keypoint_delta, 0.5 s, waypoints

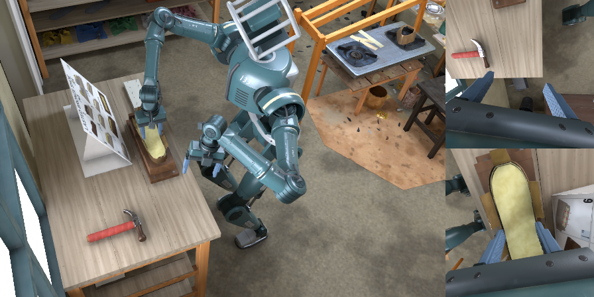R -193 1356 1192, -1 100 -2, -92 -2 -39, 56. L 4 1217 911, -19 98 -8, 98 19 5, 92. Base. Camera 1476, 5 77 64, 100 -7 0

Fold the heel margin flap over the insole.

R497464503452499481555502524 L500500500 B500500500
